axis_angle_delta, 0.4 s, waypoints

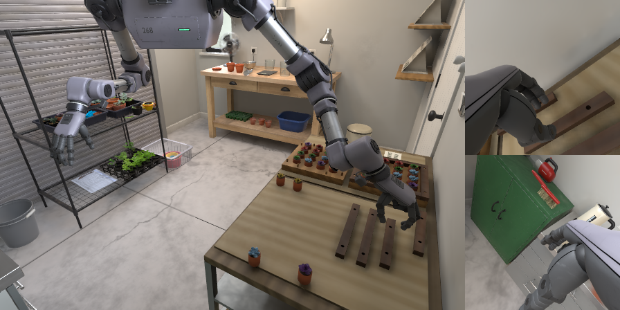R 259 -290 214, 0 0 -100, 100 0 0, 96, tips 15 -12 123, 26 105 124, 5 106 125, -16 106 122, -40 102 103. L 276 705 89, 2 6 -100, -34 -94 -7, 36, tips 15 -21 124, 23 -72 125, 5 -72 125, -11 -40 66, -27 -37 60. Base. Camera 943 389 622, -86 -19 -46, -20 98 -2

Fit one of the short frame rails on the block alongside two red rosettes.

right position: 0.0 0.0 0.0
left position: 0.1 0.1 -4.7; rotation: -0.72 -0.17 0.68 0.1; gripper: 3.2; thumb: 0.0 -0.4 0.0; index: 0.0 0.3 0.0; middle: 0.0 0.3 0.0; ring: 0.0 0.0 0.0; little: 0.0 0.0 0.0
base: 0.0 0.0 0.0
